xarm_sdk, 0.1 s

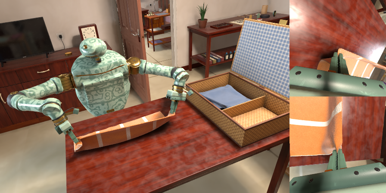R 574 -248 912, 23 26 -94, 93 21 29, 3. L 588 304 906, 23 -40 -89, 14 -89 44, 3. Base. Camera 1452 -129 1596, -82 26 -51, 36 93 -10
right.set_servo_cartesian([573.5, -247.7, 912.1, 163.1, -11.2, 106.1])
right.set_gripper_position(26)
left.set_servo_cartesian([588.3, 304.5, 906.5, 153.7, -8.2, 13.0])
left.set_gripper_position(26)
base.move(0.0, 0.0, 0.0)

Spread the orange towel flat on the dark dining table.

right.set_servo_cartesian([590.7, -248.9, 895.5, 165.0, -12.5, 103.2])
right.set_gripper_position(13)
left.set_servo_cartesian([604.0, 304.7, 889.9, 154.3, -7.3, 12.5])
left.set_gripper_position(11)
base.move(0.0, -0.1, 0.0)
